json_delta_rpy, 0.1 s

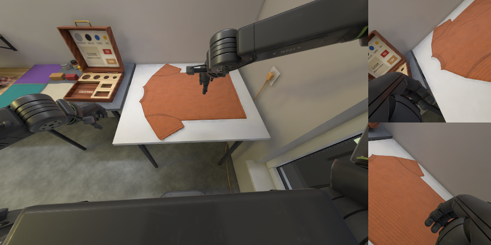R 499 -97 1095, 0 0 -100, 100 0 0, 41, tips 13 13 105, 18 67 106, 3 66 105, -10 66 102, -23 68 92. L 414 307 1013, 0 0 -100, -100 0 0, 41, tips 13 -13 105, 18 -67 105, 3 -66 105, -10 -67 102, -23 -68 92. Base. Head -3 56. Camera 124 -2 1414, 55 -3 -83, -5 -100 0

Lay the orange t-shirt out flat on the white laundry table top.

{"right": {"position": {"x": 4.1, "y": -14.6, "z": -12.3}, "grip": 0.35, "thumb": {"thumb_x": -1.0, "thumb_y": -12.8, "thumb_z": 3.0}, "index": {"index_x": 0.0, "index_y": 5.4, "index_z": 1.0}, "middle": {"middle_x": 0.0, "middle_y": 3.3, "middle_z": 1.0}}, "left": {"position": {"x": 1.5, "y": -9.7, "z": -8.0}, "grip": 0.36, "thumb": {"thumb_x": -1.0, "thumb_y": 13.9, "thumb_z": 3.0}, "index": {"index_x": 0.0, "index_y": -4.8, "index_z": 1.0}, "middle": {"middle_x": 0.0, "middle_y": -3.2, "middle_z": 1.0}}}
